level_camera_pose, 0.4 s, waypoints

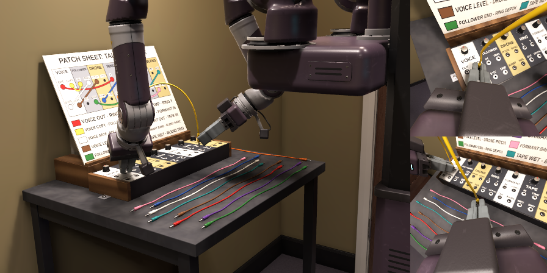R -12 302 1216, -80 60 2, 2 0 100, 6. L -206 342 1122, -26 71 65, 93 0 36, 6. Base. Camera 409, -1 24 97, 100 3 0
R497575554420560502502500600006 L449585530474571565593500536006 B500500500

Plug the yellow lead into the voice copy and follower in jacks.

R497575554420560502502500600000 L449585530482587545593500536000
